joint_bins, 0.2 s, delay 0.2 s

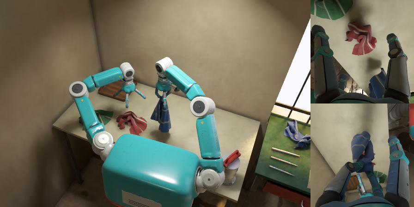R joints 140 13 -96 47 -39 98 127, 421 84 363, 0 -1 -100, -41 91 0, 0, tips 0 -1 122, 75 0 122, 0 11 121, -75 0 122. L joints 101 75 -79 98 -71 95 58, 474 321 229, -1 0 -100, 97 23 -1, 126, tips 0 73 123, 92 0 112, 0 -73 123, -96 0 108. Torso joints 333. Base. Camera -667 -269 1460, 66 24 -71, 35 -94 0

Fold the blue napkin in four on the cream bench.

128 128 128 128 128 128 128 0 128 128 128 128 128 128 128 128 128 128 128 128 128 128 128 128 128 128 128 255 128 128 128 127 128 130 128 128 128 128 128 128 128 128 128 128
